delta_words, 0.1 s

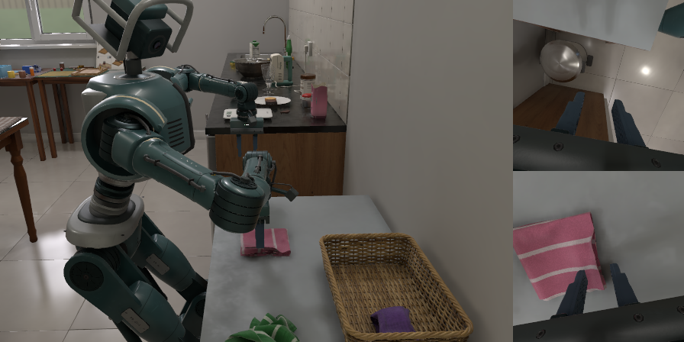R 1 584 1038, 1 100 3, 4 2 -100, 34. L -38 504 1498, 0 100 0, -100 0 -1, 40. Base. Camera 1395, 0 36 93, 100 1 0

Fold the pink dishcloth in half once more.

R right 5 down 25 away 2 tipaway 6 cw 2 tipleft 1 open 2 L right 0 B500500500
